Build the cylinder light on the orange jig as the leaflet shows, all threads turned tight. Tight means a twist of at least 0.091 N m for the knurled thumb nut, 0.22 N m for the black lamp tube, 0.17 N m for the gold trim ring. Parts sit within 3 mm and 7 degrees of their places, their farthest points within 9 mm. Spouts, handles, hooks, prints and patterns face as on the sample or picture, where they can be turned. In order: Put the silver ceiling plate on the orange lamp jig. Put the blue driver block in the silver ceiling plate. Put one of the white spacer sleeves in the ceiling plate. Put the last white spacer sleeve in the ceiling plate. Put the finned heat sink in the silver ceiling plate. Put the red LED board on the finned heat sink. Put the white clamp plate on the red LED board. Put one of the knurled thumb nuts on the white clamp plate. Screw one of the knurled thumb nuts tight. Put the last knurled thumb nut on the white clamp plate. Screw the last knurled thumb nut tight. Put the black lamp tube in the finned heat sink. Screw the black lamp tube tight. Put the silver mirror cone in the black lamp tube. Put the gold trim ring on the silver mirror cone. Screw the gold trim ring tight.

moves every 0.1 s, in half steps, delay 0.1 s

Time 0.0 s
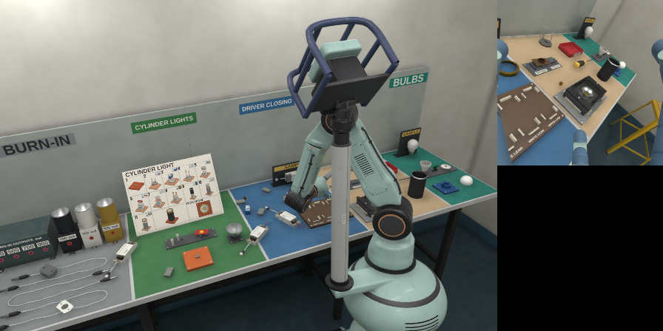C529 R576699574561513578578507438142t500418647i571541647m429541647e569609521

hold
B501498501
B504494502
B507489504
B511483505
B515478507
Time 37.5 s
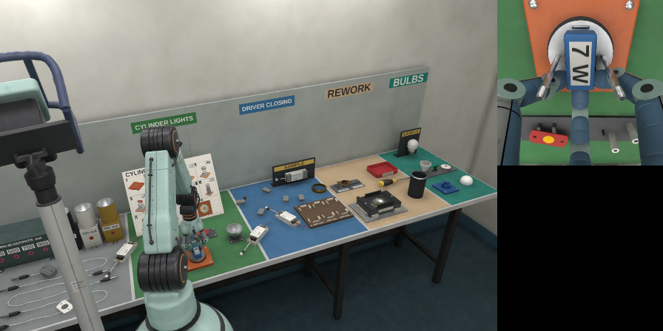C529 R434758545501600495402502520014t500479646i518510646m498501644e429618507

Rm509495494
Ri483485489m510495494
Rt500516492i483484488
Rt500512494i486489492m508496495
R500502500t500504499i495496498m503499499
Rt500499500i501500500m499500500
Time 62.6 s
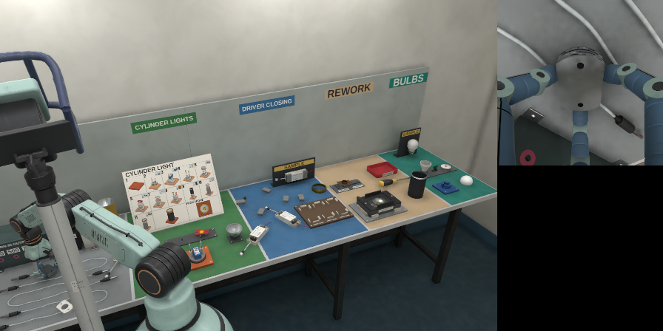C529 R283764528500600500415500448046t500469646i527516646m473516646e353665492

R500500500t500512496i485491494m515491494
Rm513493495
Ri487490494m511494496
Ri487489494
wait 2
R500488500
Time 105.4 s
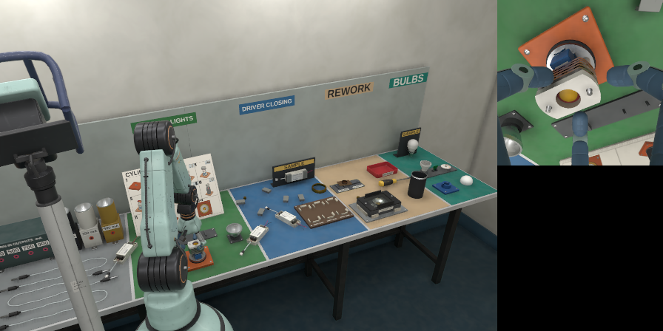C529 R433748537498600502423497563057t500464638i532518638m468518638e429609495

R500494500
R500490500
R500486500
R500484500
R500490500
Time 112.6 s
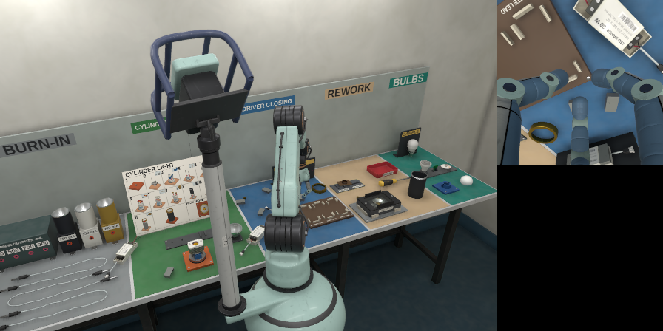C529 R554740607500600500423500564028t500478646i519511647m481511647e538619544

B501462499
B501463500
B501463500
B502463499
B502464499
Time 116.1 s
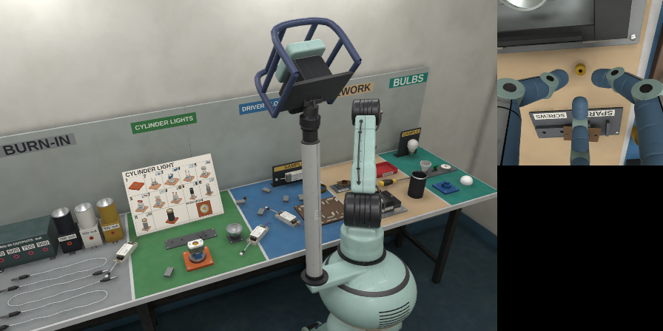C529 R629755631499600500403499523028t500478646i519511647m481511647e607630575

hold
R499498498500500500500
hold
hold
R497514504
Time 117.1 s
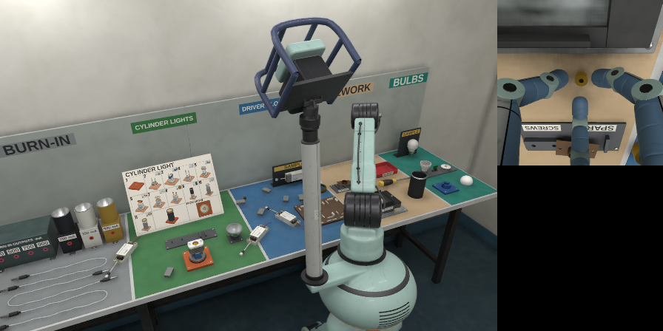C529 R629764632500600500402500521028t500478646i519511647m481511647e608636579

R498512501
hold
R500500500
Rt500505500i495497499m505497499
hold
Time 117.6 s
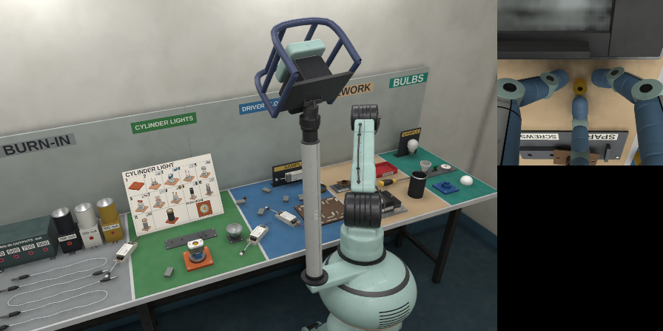C529 R629766632500600500402500521027t500479646i519510647m482510647e608637579

Rt500505500i495497500m505497500
Rt500505500i496498500m504498500
Rt500505500i496498500m504498500
Rt500505500i495498500m505497500
Rt500505500i495498500
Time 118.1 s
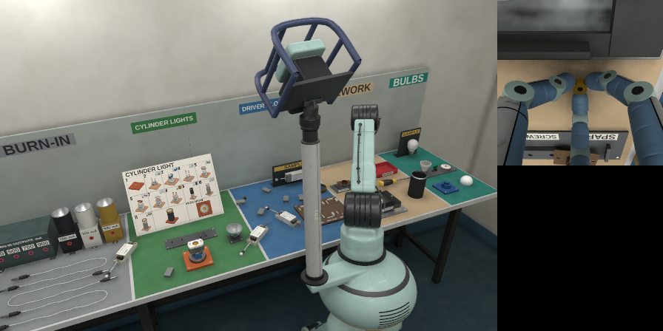C529 R629766632500600500402500521012t500486647i512507647m488507647e608636579

Rt500502499i496498498m503498498
Rt500505497i493495495m508496495
Rt500508495i489493492m512493492
Rm511494493
Ri490495495m510494494
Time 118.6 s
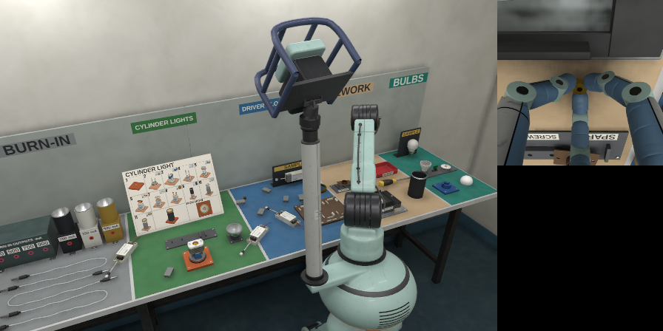C529 R629766632500600500402500521010t500487646i511506646m489506646e608637579

hold
hold
R499488498
R496476497
R482468491500496500500
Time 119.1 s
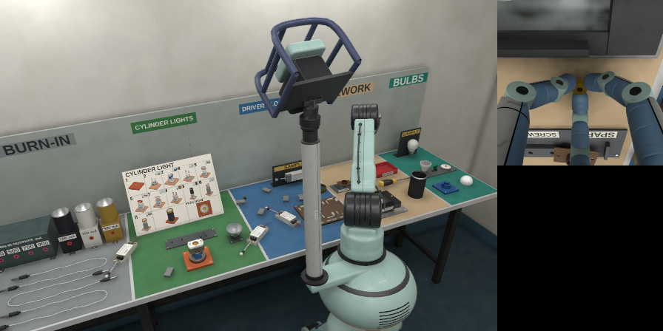C529 R628763632500600500402500521010t500487646i511506646m489506646e607635578

R465464484500494500500
R446460474500490500500
R433460467500484500500
R421462460500474500500
R411462454498466501500
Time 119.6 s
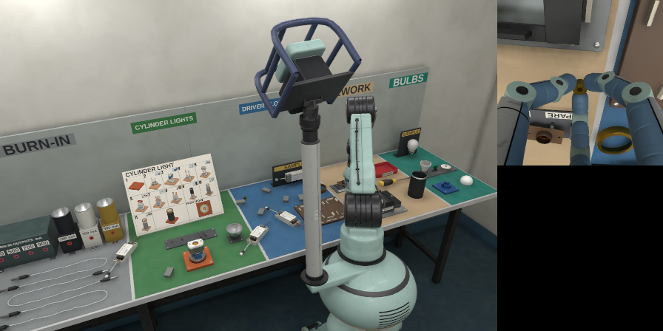C529 R610752623500600501400500504010t500487646i511506646m489506646e598623570

R406466454498458501500
R404468453498454501500
R404472453498454501500
R406474452498452501500
R406476454499452503500
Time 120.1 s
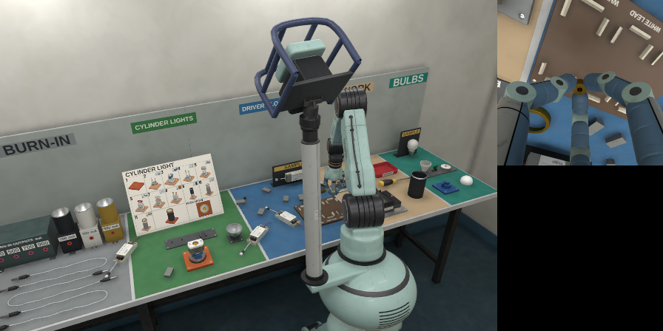C529 R587744611501600500406501465010t500487646i511506646m489506646e585612558

R405478455499454503500
R401480452498454501500
R404482453498454501500
R401482452499452503500
R401484452501452502500
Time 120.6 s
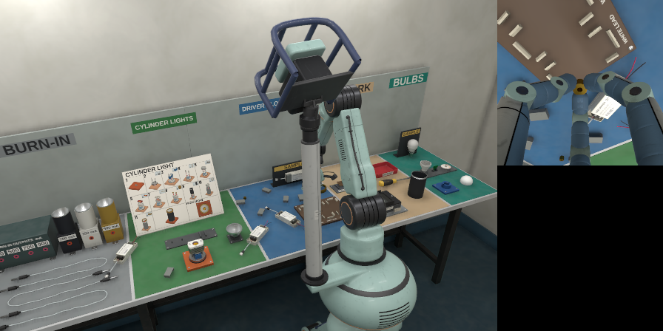C529 R560739598500600500430500428010t500487646i511506646m489506646e576607547

R403486451500454500500
R403488451498454501500
R401488452499452503500
R399488453499452503500
R399490453498454501500
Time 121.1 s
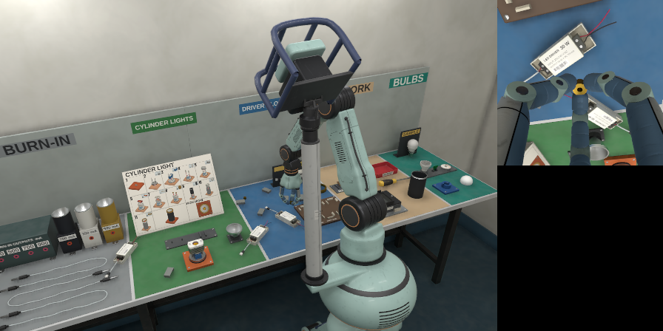C529 R533735585500600501469501405010t500487646i511506646m489506646e567605540

R399492453498454501500
R401494452499454503500
R401494452499452503500
R400494450498452501500
R398496451498454501500
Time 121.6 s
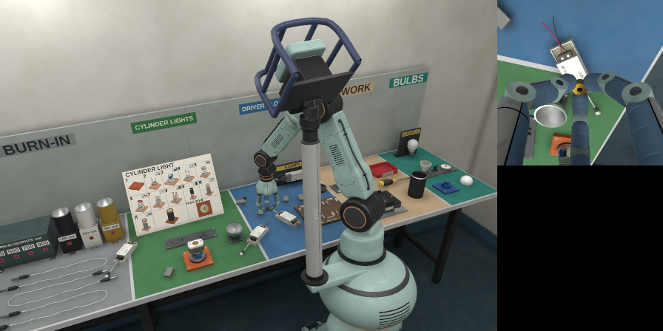C529 R506733571500600500513500401010t500487646i511506646m489506646e556607537

R399498453501454502500
R402500454501454502500
R401500452498452501500
R401502452498454501500
R398504451499454503500
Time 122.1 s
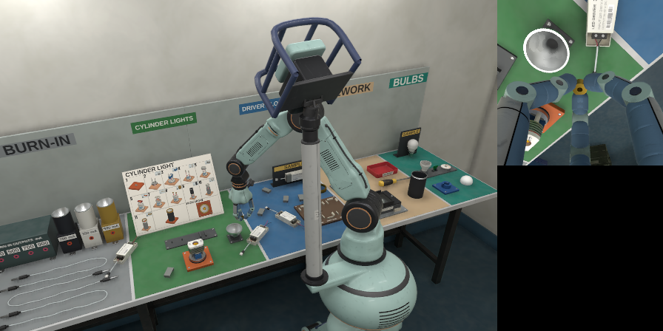C529 R479733558500600500555500416010t500487646i511506646m489506646e541614534

R401504452499454503500
R401506452501452502500
R404510453501454502500
R407512455500456500500
R420514462498462501500
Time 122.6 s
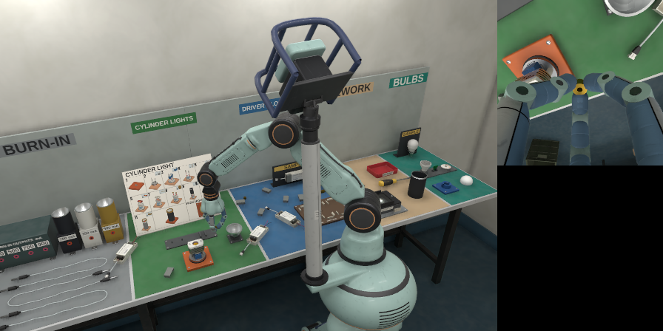C529 R452735544500600500585500448010t500487646i511506646m489506646e524626529

R440520470499470503500
R460522480501478502500m509493495
R479514490501488502500
hold
R500500500
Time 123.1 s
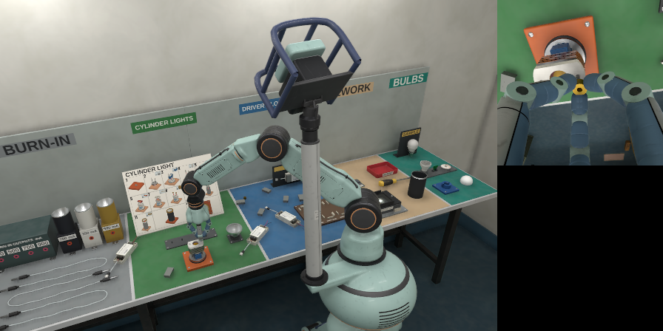C529 R442739540499600500593501463010t500487646i511506646m488506646e517633527

hold
hold
R497506499
R496510497499500498500i492494495m510494494
R498512496
R499510498
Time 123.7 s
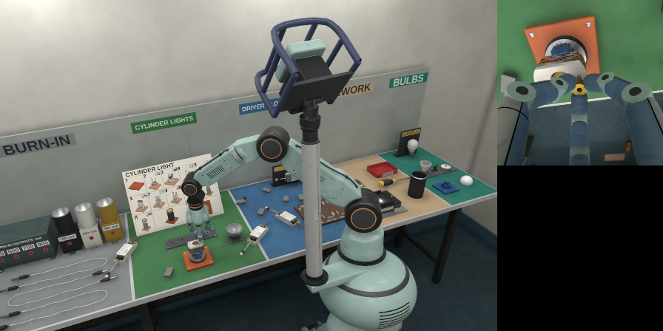C529 R442741539500600500593500463010t500487646i511506646m488506646e516634527

R500508500
R500508500
hold
R500502500
hold
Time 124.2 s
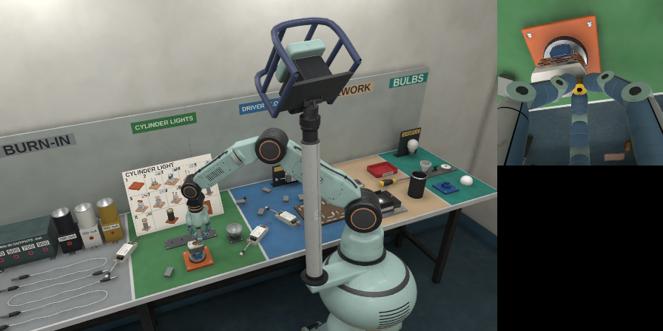C529 R442743539500600500593500463010t500487646i511506646m489506646e516635527

hold
R500500500500546500500t500510495i489494493m512493493
R500500500498592501500i488494493
R500500500498610501500
R501500502499610498500m512492493
R500500500499612498500
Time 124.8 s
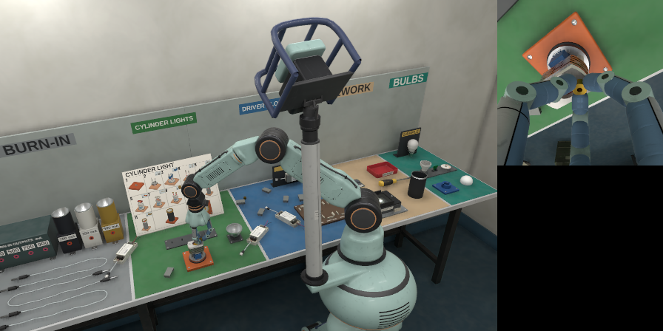C529 R442743539500600499551499414009t500487646i511506646m489506646e516635527

R500500500500610500500
R500500500500610500500
R500500500499612498500
R500500500499612498500
R500500500500610500500
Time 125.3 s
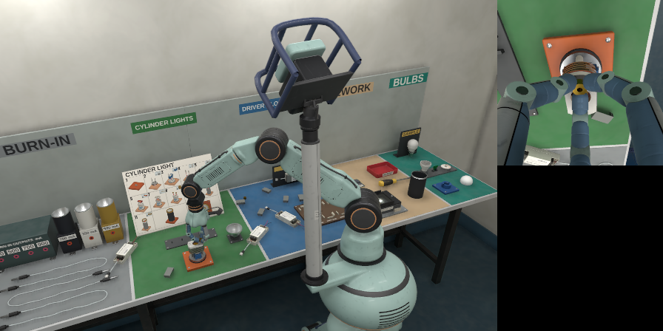C529 R442743539500600499451499413009t500487646i511506646m489506646e516635527

R500500500500612500500
R501500502500612500500
R501500502500612500500
R500500500499612498500
R500500500499612498500
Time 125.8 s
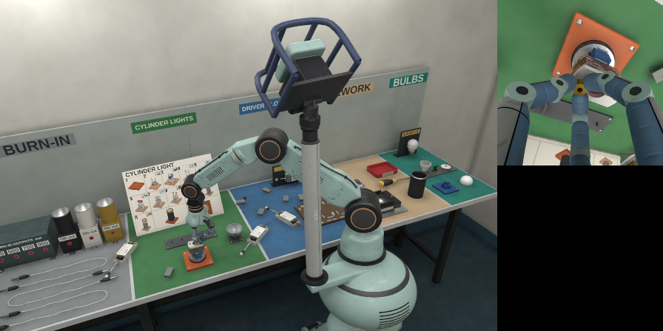C529 R442743539500600499400500498009t500487646i511506646m489506646e516635527

R500500500500612500500
R500500500500612500500
R500500500500610500500
R501500502500612500500
R500500500500610500500m511491493
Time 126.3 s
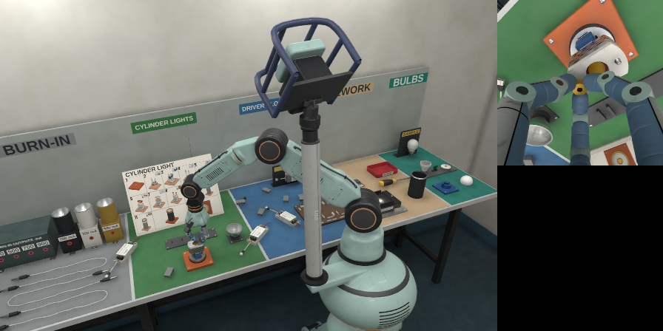C529 R442743539500600499449501586009t500487646i511506646m489506646e516635527

R500500500500610500500
R502500499500610500500
R502500499500610500500
R500500500500610500500
R500500500500612500500
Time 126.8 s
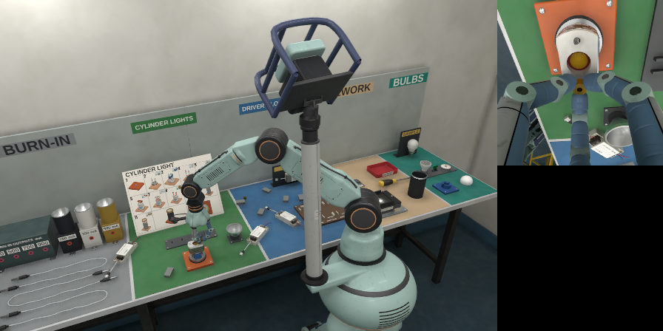C529 R442743539500600499549501587009t500487646i511506646m489506646e516635527

R500500500500614500500
R500500500500612500500
R500500500500604500500t500508496i491496496m509493495
R500500500500564500500t500503499i497499499m503498499
Rt500499500i501500500m499500500
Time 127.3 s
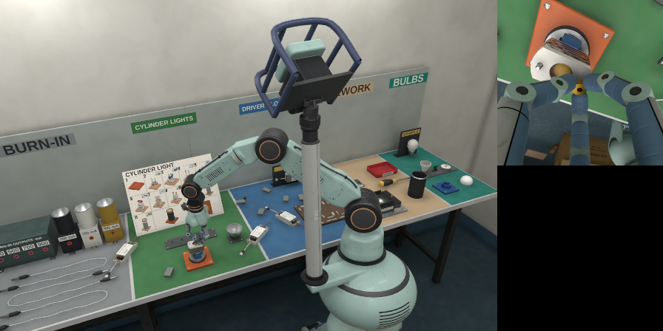C529 R442743539500600499600500507010t500487646i511506646m489506646e516635527

Rt500497500i503501500m497501500
R500500500500500500500t500495500i504502500m496502500
Rt500493500i506504500m494503500
Rt500495500i504503500m496503500
hold
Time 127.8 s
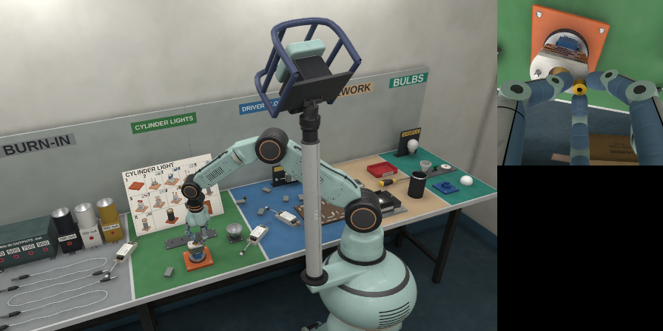C529 R442743539500600499600500503022t500481646i516509646m484509647e516635527

hold
hold
R498498501500492500500
R498498501500454500500
R500500500500412500500
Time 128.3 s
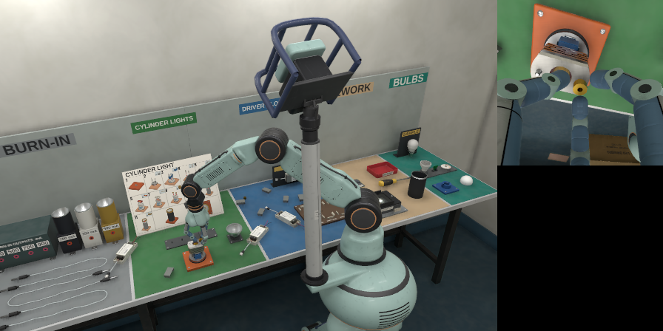C529 R441743539500600499598500517025t500479646i518510646m482510647e516635527

R500500500500392500500
R500500500500388500500
R500500500500388500500
R500500500500388500500
R500500500500388500500
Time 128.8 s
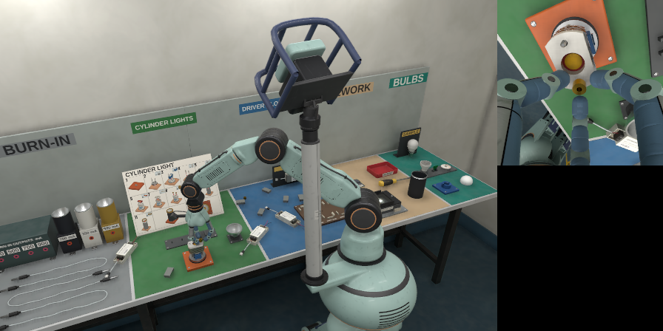C529 R441743539500600499535501594025t500479646i518510646m482510647e516635527

R500500500500388500500
R500500500500390500500
R500500500500388500500
R500500500500386500500
R500500500500388500500
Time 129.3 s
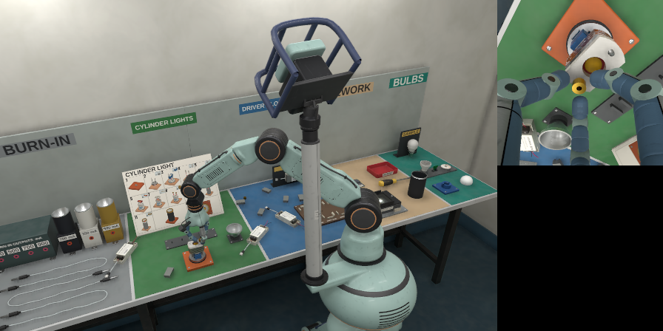C529 R442743539500600499435501576025t500479646i518510646m482510647e516635527

R500500500500388500500
R500500500500390500500
R500500500500388500500
R500500500500388500500
R500500500500390500500
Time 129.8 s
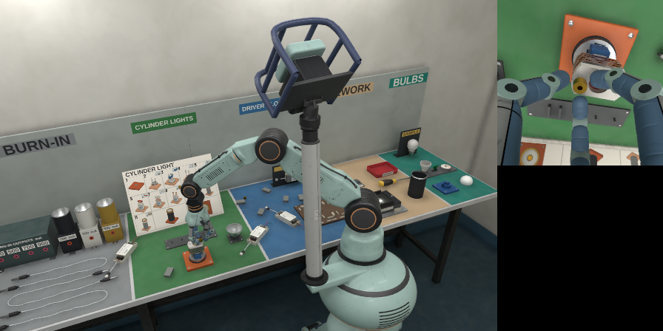C529 R442743539500600499402500481025t500479646i518510646m482510647e516635527

R500500500500388500500
R500500500500386500500
R500500500500388500500
R500500500500386500500
R500500500500388500500
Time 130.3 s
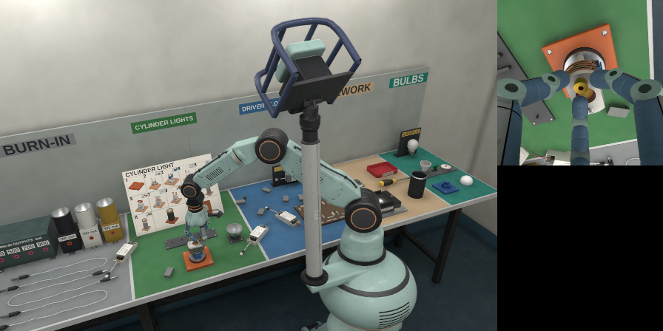C529 R442743539500600499469499405025t500479646i518510646m482510647e516635527

R500500500500390500500
R500500500500390500500
R500500500500388500500
R500500500500388500500t500504500i496498500m504498500
R500500500501388502500
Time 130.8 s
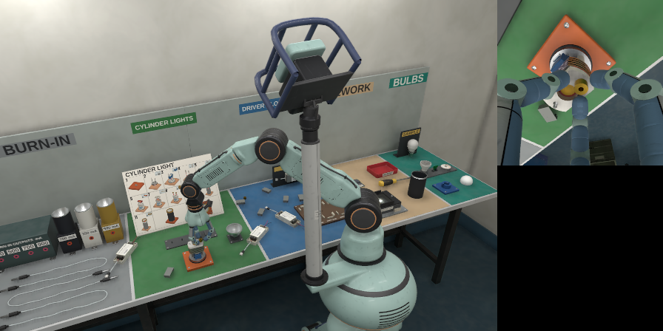C529 R442743539500600499567499425024t500480646i517510646m483510647e516635527

R500500500501396502500t500504500m504497500
R500500500500436500500t500504500i496498500m505497500
R500500500500476500500i498499500m502499500
Rt500503499i496498498m505497498
Rt500505497i492495495m509495495
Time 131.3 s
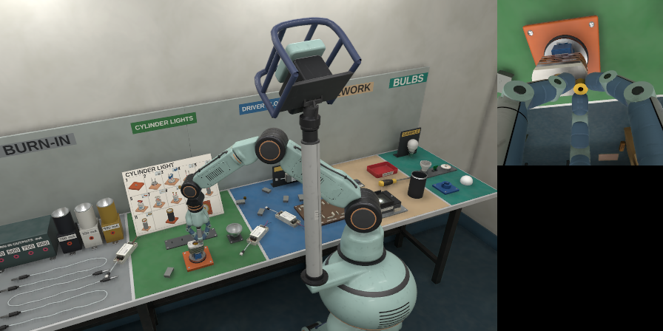C529 R441743539500600499595500468013t500486646i513507646m487507647e516635527

R500500500500510500500t500504498i493496497m507496496
R500500500500548500500i495497498m505497497
R500500500500590500500i494497497m506497496
R500500500500608500500t500505498i492497496m507496496
R500500500500612500500t500506497i490497495m508495495
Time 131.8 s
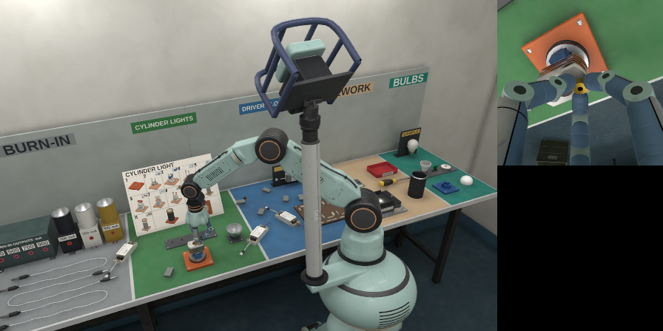C529 R442743539500600500563500422010t500486646i512506646m489507646e516635527

R500500500500612500500t500507496i489496494m509494494
R500500500500612500500t500508496i488495494m510493494
R500500500498614501500i488495493
R500498500498612501500
R500498500499612498500
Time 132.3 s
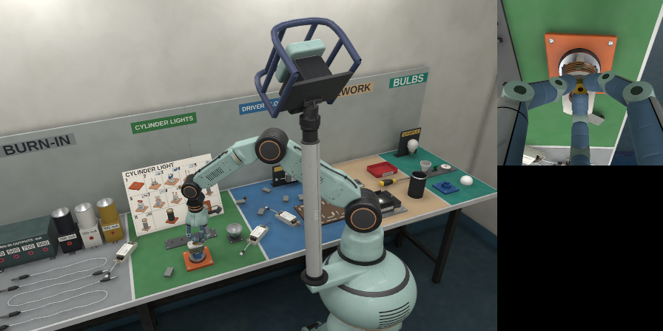C529 R442743539500600499463499407010t500487645i511506645m489506645e516635527

R500500500499612498500
R500500500500614500500
R501500502500612500500
R500500500500614500500
R500500500500612500500
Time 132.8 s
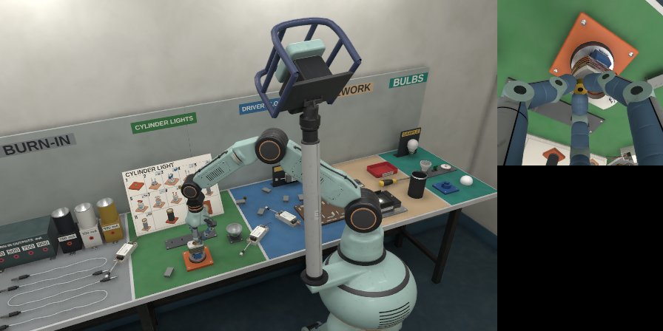C529 R442743539500600499401500487010t500487645i511506645m489506645e516635527

R500498500500612500500
R500498500500612500500
R500500500500612500500
R500500500500612500500
R500498500500612500500
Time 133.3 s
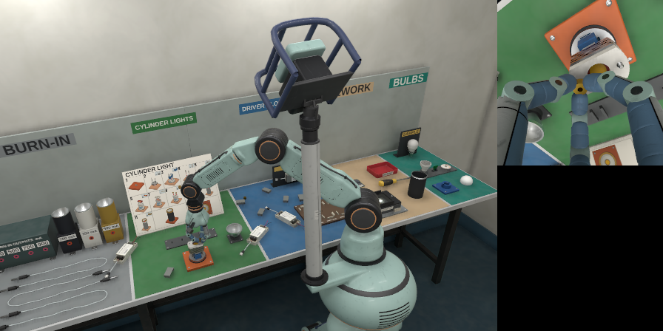C529 R442743539500600500440500580010t500487645i511506645m489506645e516635527

R500500500498612501500
R500500500498612501500
R501498502500612500500i488496494
R501498502500614500500
R500500500500612500500
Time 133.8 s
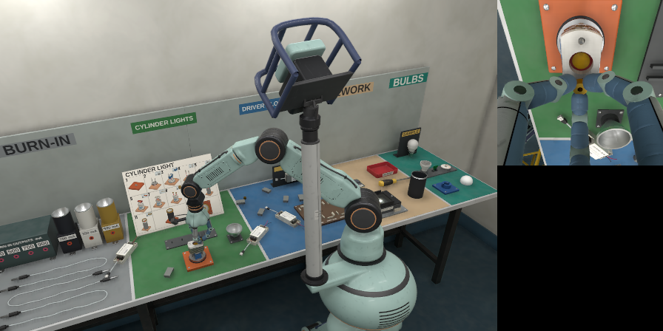C529 R442743539500600499550501587010t500487645i511506645m489506645e516635527

R500500500500614500500
R500498500500614500500
R500498500499612498500
R500500500499604498500t500506497i491497496m508495496
R500500500500564500500t500502499i497499499m503498499
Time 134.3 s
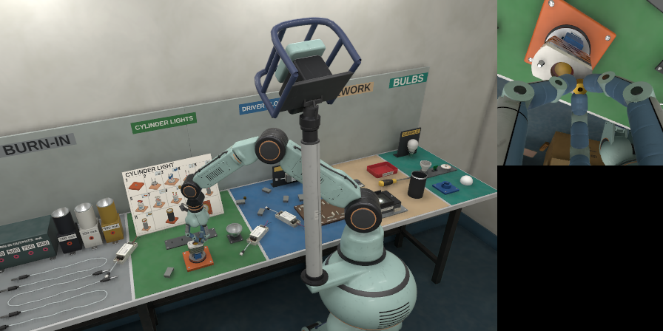C529 R442743539500600499600500506010t500487645i511506645m488506646e516636527

R500498500500524500500t500499500i501500500m499500500
Rt500497500i503501500m497501500
R500500500t500496500i503502500m497502500
hold
Ri502502500m498502500
